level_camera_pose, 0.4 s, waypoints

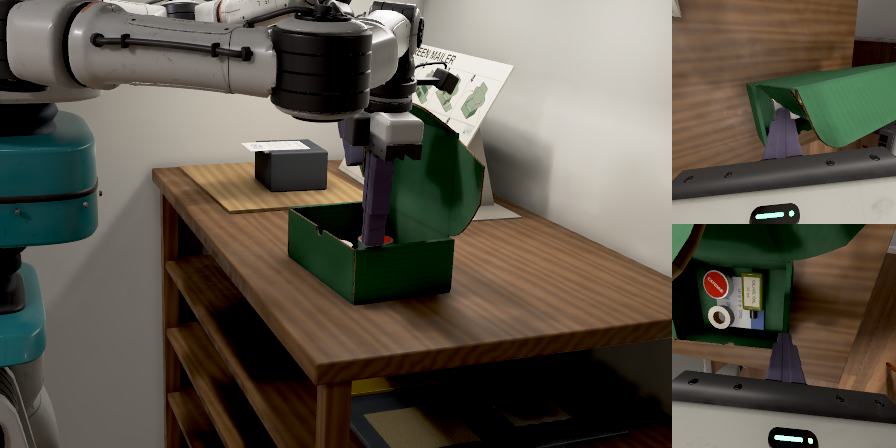R 59 337 1138, -4 99 10, 35 10 -93, 0. L 38 279 1339, 19 90 -39, 40 -43 -81, 0. Base. Camera 430, 1 27 96, 100 -3 0
R515584535496599510535510407000 L509570585519590461540457419000 B500500500

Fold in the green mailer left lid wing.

R529575529494599514539516409000 L498575588515594468541465416000
